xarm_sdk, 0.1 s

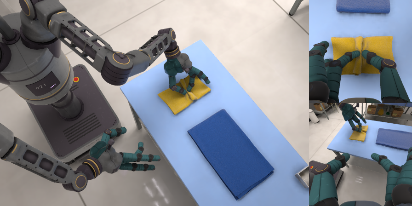R 681 232 1016, -23 81 -55, 96 28 0, 81, tips 0 -56 232, 37 164 206, 0 53 235, -37 164 206. L 549 660 818, 59 0 -81, 0 -100 1, 4, tips 0 19 231, 37 -125 232, 0 -13 232, -37 -138 227. Camera 1093 176 2396, -34 17 -93, 54 84 -5
right.set_servo_cartesian([680.5, 231.6, 1015.6, 179.9, -57.0, 106.2])
right.set_gripper_position(341)
right.move_thumb(0.0, -55.9, 231.9)
right.move_index(36.8, 164.3, 206.4)
right.move_middle(0.0, 53.4, 234.6)
right.move_ring(-36.8, 164.2, 206.4)
left.set_servo_cartesian([548.6, 660.4, 817.7, 179.4, -36.0, 0.5])
left.set_gripper_position(17)
left.move_thumb(0.0, 19.0, 230.9)
left.move_index(36.8, -124.7, 232.1)
left.move_middle(0.0, -13.2, 232.5)
left.move_ring(-36.8, -137.6, 227.1)

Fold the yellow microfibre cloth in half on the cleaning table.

right.set_servo_cartesian([680.3, 230.4, 1015.1, 180.0, -57.0, 106.2])
right.set_gripper_position(342)
right.move_thumb(0.0, -56.0, 231.8)
right.move_index(36.9, 164.1, 206.8)
right.move_middle(0.0, 53.1, 234.6)
right.move_ring(-36.9, 164.2, 206.5)
left.set_servo_cartesian([547.7, 658.7, 806.6, 179.2, -35.6, 0.8])
left.set_gripper_position(0)
left.move_thumb(0.0, 11.5, 227.9)
left.move_index(36.9, -137.7, 225.6)
left.move_middle(0.0, -3.7, 228.5)
left.move_ring(-36.9, -147.3, 220.3)
